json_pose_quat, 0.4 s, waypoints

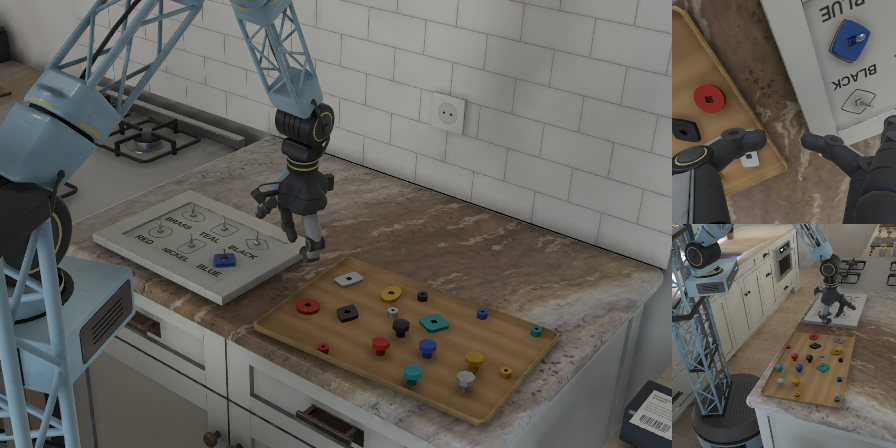R 686 -194 986, 6 6 -100, 73 67 8, 41, tips 0 -33 158, 30 125 157, 0 31 161, -30 123 159. Camera -864 -718 1913, 85 24 -47, 29 -96 2
{"arm": {"position": [0.686, -0.194, 0.986], "rotation": [0.014, 0.402, 0.915, 0.037], "gripper": 0.041, "thumb": [0.000, -0.033, 0.158], "index": [0.030, 0.125, 0.157], "middle": [0.000, 0.031, 0.161], "ring": [-0.030, 0.123, 0.159]}}

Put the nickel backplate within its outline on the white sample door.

{"arm": {"position": [0.698, -0.293, 0.973], "rotation": [0.015, 0.323, 0.945, 0.049], "index": [0.030, 0.126, 0.157], "middle": [0.000, 0.031, 0.160], "ring": [-0.030, 0.125, 0.157]}}
